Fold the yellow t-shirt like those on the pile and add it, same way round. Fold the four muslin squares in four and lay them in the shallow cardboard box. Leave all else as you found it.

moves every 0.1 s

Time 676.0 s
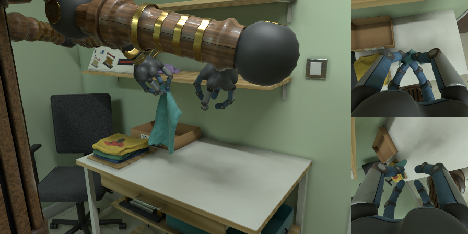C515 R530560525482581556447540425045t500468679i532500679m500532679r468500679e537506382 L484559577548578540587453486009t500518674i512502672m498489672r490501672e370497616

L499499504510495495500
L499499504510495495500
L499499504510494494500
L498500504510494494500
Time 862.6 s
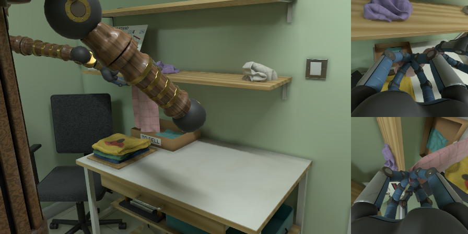C515 R464547610522549585412548495006t500488673i513501674m501514676r489498673e508561479 L446552623576548543562427472004t500513674i511504673m498490673r486502675e291497606

R512498480499500500500e509500483 L511500484
R514498481 L511501484500499501500
R514498481 L511501484
R515498481500500501500 L513501484
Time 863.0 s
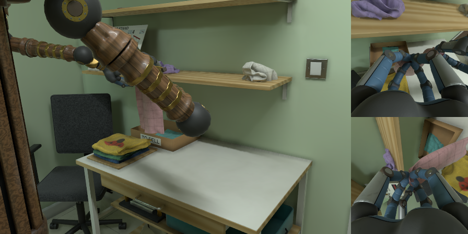C515 R469547603522549584412548495006t500488673i513501674m501514676r489498673e511562472 L451552616576549543562427472004t500513674i511504673m498490673r486502675e298501608

R515499480 L513501484
R516499480 L513501484499500501500
R517498480 L514501484e522509506
R517499481499500500500 L515501484500499501500
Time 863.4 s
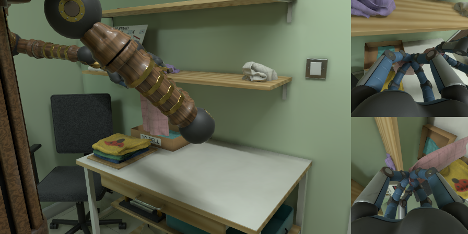C515 R476547596522549584412547495006t500488673i513501674m501514676r489498673e513564462 L458553609576549542562427473004t500513674i511504673m498490673r486502675e306504611

R518500481 L515502484
R518499482 L515502485
R511498487 L510502490
hold
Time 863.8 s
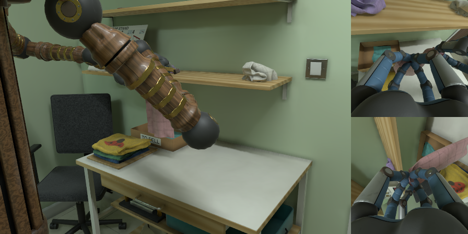C515 R482548590522550584412547495006t500488673i513501674m501514676r489498673e514565455 L464553603576550542563427473004t500513674i511504673m498490673r486502675e315507614

R501498497
hold
hold
hold
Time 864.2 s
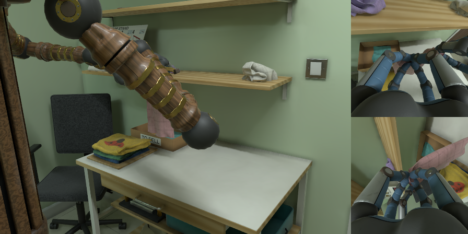C515 R482548590522550584412547495006t500488673i513501674m501514676r489498673e514565455 L464553603576550542563427473004t500513674i511504673m498490673r486502675e315508614

hold
hold
R506500492 L504502495
R510502487 L509503491
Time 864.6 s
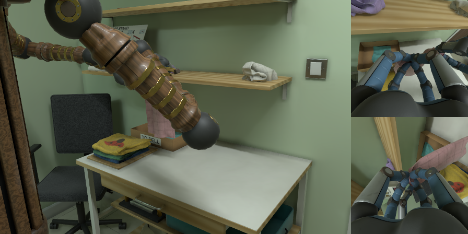C515 R483548589522550584412547495006t500488673i513501674m501514676r489498673e514565453 L465553602576550542563427473004t500513674i511504673m498490673r486502675e317508614

R511501487 L510503491
R509500490500499501500 L508502492
R507500493 L505502494498499500500
R506501493501499502500 L503502496495498500500
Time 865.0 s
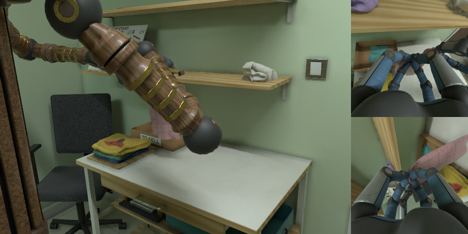C515 R486549585521550584412547494006t500488674i513501674m501514676r489498673e515566448 L469554599576550542563427474004t500513674i511504673m498490673r486502675e322510615

R507503492501499503500 L503502494492496499500
R509504490501499504500 L505502492490495498500e508516497
R510505490501499504500 L506503491489495498500e510516496
R511505490501498504500 L507503491489495499500e510515497
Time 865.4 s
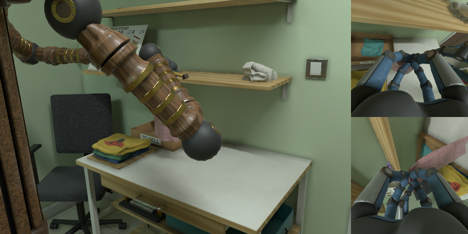C515 R489551583518550585409542494006t500488674i513501674m501514676r489498673e514568440 L471555596575554539562422488004t500513674i511504673m498489673r486502675e325515614

R510505490501498504500 L506502491489495499500e509514497
R510506490501499504500 L506502490489495498500e508513497
R509505490500499504500 L506502491489495498500e508513497
R509505491500499504500 L505502491488495498500
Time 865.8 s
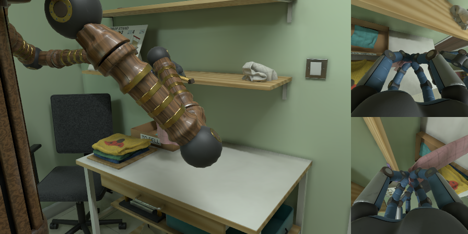C515 R493554579513550586407537493006t500488674i513501674m501514676r489498673e513568432 L474556592574558535560420505004t500513674i511504673m498489673r486502675e329521612

R509505491501499504500 L505501491488495498500
R509505491501499504500 L505502491489495498500
R509506491501499504500 L505502492489495498500
R509505492501498504500 L505502492489495498500
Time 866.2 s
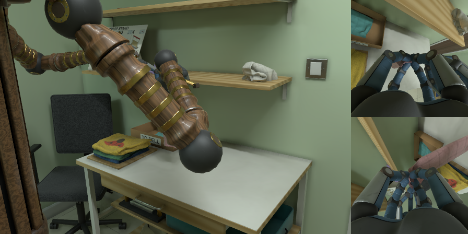C515 R497556576509549587405531492006t500488674i513501674m501514676r489498673e512569425 L477558588573561530556421523004t500513674i511504673m498489673r486502675e331527610

R508505492501498504500 L505501491489495498500
R508506492500499504500 L505501491488495498500
R508506492500499504500 L504501492488495498500
R507505492501499504500 L504502492489495498500
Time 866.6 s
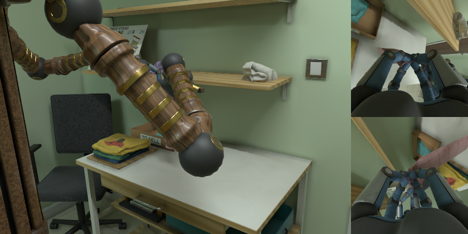C515 R500559574504549587404526490006t500488674i513501674m501514676r489498673e512568419 L479559584573564524552425540004t500513674i511504673m498489673r486502675e334533608

R507505492501499504500e497500488 L504501492489495497500
R507505493501499504500 L504501492489495497500
R507505493501499504500 L503501493489495498500
R507505493501499503500 L504501493488495498500
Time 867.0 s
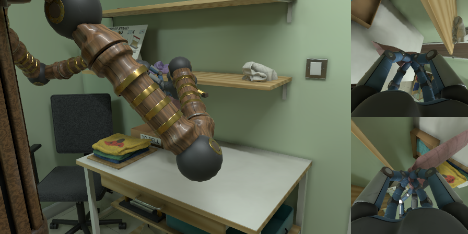C515 R503561571500548588403520489006t500488674i513501674m501514676r489498673e510568414 L482560581574564519546431555004t500513674i511504673m498489673r486501675e336539605

R506506494500499503500 L504501492488495498500
R506506494500499504500 L503501492489495498500
R505505494501499504500 L503501493489494498500
R505505494500499504500 L503501493489494499500
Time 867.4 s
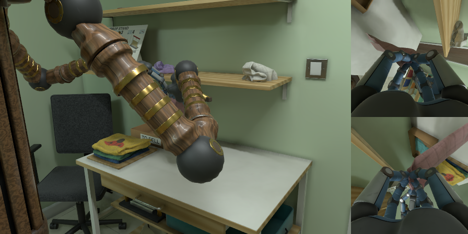C515 R505563569496547588402515488006t500488674i513501674m501514676r490498673e510567409 L484561578575565514539440570004t500513674i511504673m498489673r486501675e338545601

R505505494500499504500 L503501493490494501500
R505505495500499504500 L503500493490493501500
R505505495500498504500 L503500492489493501500
R505505495500498503500 L503500493489493500500
